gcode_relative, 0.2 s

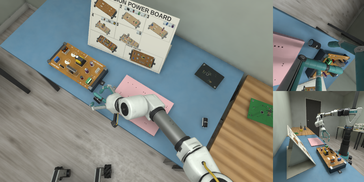R 530 -223 62, 35 51 -79, 44 65 62, 70, tips 0 54 154, 30 17 200, -31 18 200. Base. Camera 235 -358 983, 34 -4 -94, -3 -100 3

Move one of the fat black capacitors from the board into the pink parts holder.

G91 G1 X0.2 Y-3.7 Z-7.3 A4.8 B-3.3 C-5.4 S70.0
